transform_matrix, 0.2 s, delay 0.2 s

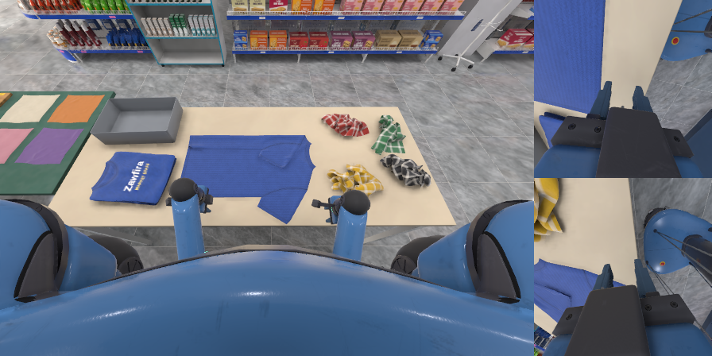R 304 -252 102, 14 0 -99, -99 0 -14, 41. L 344 249 102, 14 0 -99, -99 0 -14, 40. Base. Head 0 62. Camera 95 2 810, 47 0 -88, 0 -100 0
right matrix: 0.000 -0.990 0.139 0.304 -1.000 0.001 0.000 -0.252 0.000 -0.139 -0.990 0.102; gripper: 0.041
left matrix: -0.001 -0.990 0.143 0.344 -1.000 0.001 -0.003 0.249 0.003 -0.143 -0.990 0.102; gripper: 0.040
base: 0.000 0.000 0.000
head: 0.002 1.083

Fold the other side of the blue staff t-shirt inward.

right matrix: 0.000 -0.990 0.139 0.304 -1.000 0.001 0.001 -0.253 -0.001 -0.139 -0.990 0.102
left matrix: -0.001 -0.990 0.143 0.344 -1.000 0.001 -0.002 0.248 0.002 -0.143 -0.990 0.102
base: 0.014 0.080 0.000
